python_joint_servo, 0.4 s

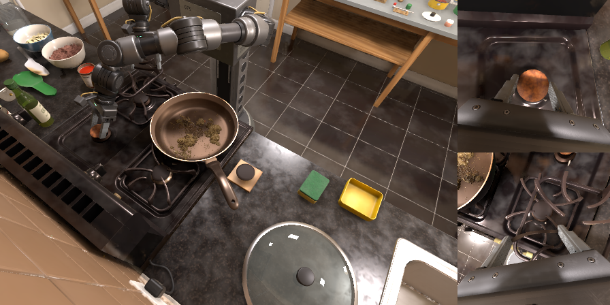R joints 128 17 -94 125 -68 7 -8, 456 -35 112, 39 25 -89, 53 -85 -1, 95. L joints 112 -9 -123 52 -51 13 -35, 749 -24 29, 52 -15 -84, -28 -96 -1, 61. Torso joints 598. Camera 963 651 743, -46 -26 -85, -53 84 3
right.servo_j([2.242, 0.292, -1.637, 2.182, -1.191, 0.120, -0.134])
right.gripper.move(0.095)
left.servo_j([1.949, -0.158, -2.139, 0.913, -0.889, 0.226, -0.618])
left.gripper.move(0.061)
torso.move(0.598)

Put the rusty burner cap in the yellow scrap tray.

right.servo_j([2.251, 0.285, -1.636, 2.184, -1.198, 0.120, -0.129])
right.gripper.move(0.080)
left.servo_j([2.078, 0.007, -2.069, 1.158, -1.002, 0.136, -0.490])
left.gripper.move(0.047)
